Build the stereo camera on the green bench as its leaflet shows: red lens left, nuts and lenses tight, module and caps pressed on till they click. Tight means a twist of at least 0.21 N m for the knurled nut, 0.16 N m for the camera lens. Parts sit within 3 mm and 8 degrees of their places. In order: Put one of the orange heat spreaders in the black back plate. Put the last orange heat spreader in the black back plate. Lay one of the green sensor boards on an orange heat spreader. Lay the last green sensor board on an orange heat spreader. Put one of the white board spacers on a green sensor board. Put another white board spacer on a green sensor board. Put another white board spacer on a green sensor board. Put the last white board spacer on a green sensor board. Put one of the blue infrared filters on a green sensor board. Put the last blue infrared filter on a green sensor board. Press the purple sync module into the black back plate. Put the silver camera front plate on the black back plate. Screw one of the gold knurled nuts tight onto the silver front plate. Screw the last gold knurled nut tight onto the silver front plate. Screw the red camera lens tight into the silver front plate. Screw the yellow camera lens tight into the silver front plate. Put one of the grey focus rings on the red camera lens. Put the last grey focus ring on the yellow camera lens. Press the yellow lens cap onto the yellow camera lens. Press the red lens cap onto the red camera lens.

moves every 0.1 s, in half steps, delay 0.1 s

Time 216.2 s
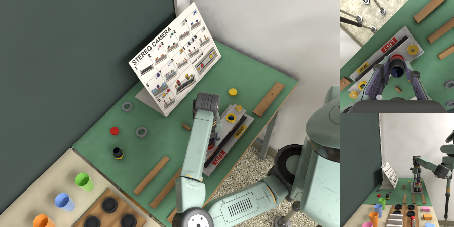C557 R504772388500600500400500494036e488729301

R502500499500612500500e500502503
R502500499500614500500e503492497
R502500499500612500500e498502501
R502500499500610500500e500502500
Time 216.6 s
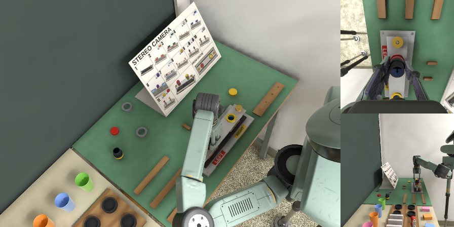C557 R504772388500600500429500571036e488728301

R500500497500612500500e503496497
R500500497500610500500e502500499
R500500497500610500500e502498499
R499500498500612500500e500500500
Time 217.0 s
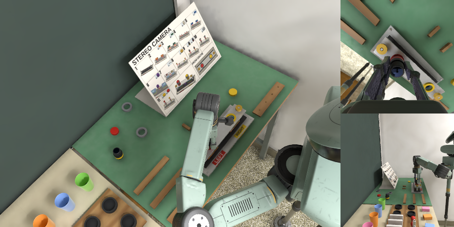C557 R504772388500600500506500600036e488728301

R499500498500610500500e499504498
R499500498500610500500e502498499
R499500498500606500500e496512501
R499500498500584500500
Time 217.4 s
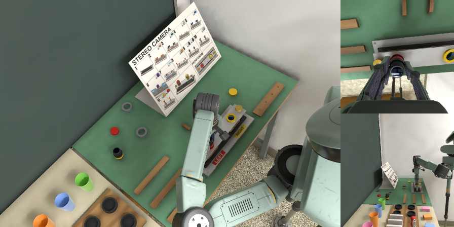C557 R504773388500600500578500562036e488728301

R499500498500558500500
R500500500500532500500
hold
hold
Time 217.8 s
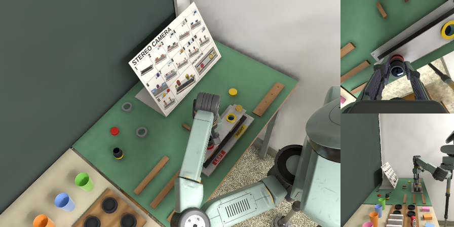C557 R504773388500600500596500529036e486733302

R500500500500500500514
R499500498500500500509
hold
R500500500
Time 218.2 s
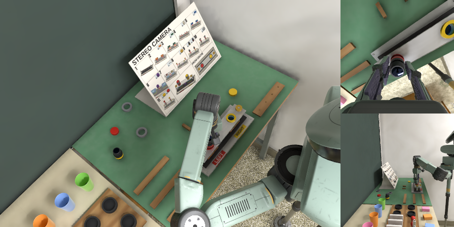C557 R504773388500600500596500529043e486734302

R501500502500492500500
R501500502500452500500e512468490
R500500500500410500500
R502498499500392500500
